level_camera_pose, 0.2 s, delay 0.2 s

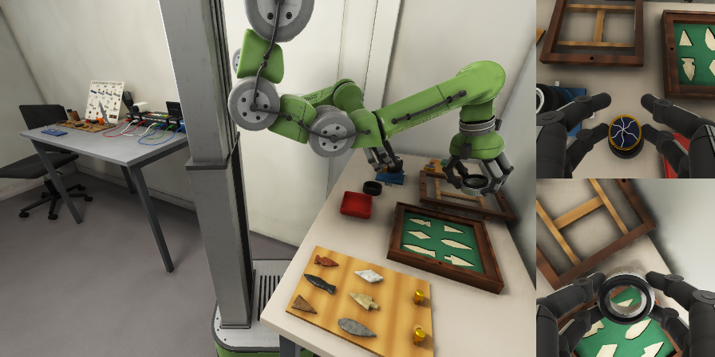R 505 326 520, 34 94 1, 48 -17 -86, 39, tips 19 -27 146, 18 28 146, -18 28 146, -18 -27 146. L 362 347 694, 52 81 -27, -47 1 -88, 30, tips 18 23 147, 18 -23 147, -18 -25 147, -18 24 147. Base. Camera 459, -2 49 87, 100 4 0
R626582380534594501548483414039t500500500i500500500m500500500r500500500 L590587423552581473453501412030t500500500i500500500m500500500r500500500 B500500500

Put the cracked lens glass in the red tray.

R626582380534594501548483414024t499521493i501469488m501469488r501531488 L573592405543580458430500428030m500508498r500493498
